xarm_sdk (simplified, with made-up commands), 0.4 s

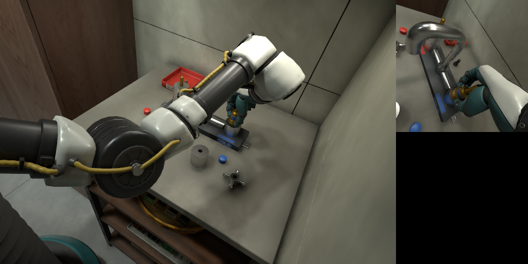R 585 -463 77, 0 0 -100, 83 55 0, 25, tips 15 27 124, 24 67 125, 6 67 125, -10 40 63, -21 39 57. Base. Camera 73 -540 500, 68 23 -70, 43 -90 11
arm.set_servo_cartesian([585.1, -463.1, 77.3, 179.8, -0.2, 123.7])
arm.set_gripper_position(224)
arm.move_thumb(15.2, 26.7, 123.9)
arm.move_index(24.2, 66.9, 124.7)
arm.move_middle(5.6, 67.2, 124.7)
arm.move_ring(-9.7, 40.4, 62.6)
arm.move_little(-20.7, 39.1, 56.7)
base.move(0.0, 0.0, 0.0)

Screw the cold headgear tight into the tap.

arm.set_servo_cartesian([585.0, -462.9, 77.2, 180.2, 0.2, 89.5])
arm.set_gripper_position(94)
arm.move_thumb(17.2, 48.7, 116.5)
arm.move_index(21.7, 55.0, 121.9)
arm.move_middle(5.7, 55.3, 120.9)
arm.move_ring(-9.6, 40.3, 58.5)
arm.move_little(-20.5, 39.1, 53.8)
base.move(0.1, 0.0, 0.0)
